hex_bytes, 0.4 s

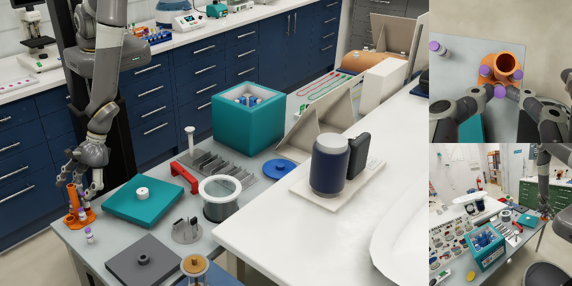R -457 779 1013, -31 89 -33, -77 -3 64, 12, tips 0 -20 175, 30 94 176, 0 15 178, -30 95 176. Camera 868, -2 52 86, 100 4 0

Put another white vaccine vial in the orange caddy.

7F67FB8507997F87CFFFF800800800800800800800800800800800800
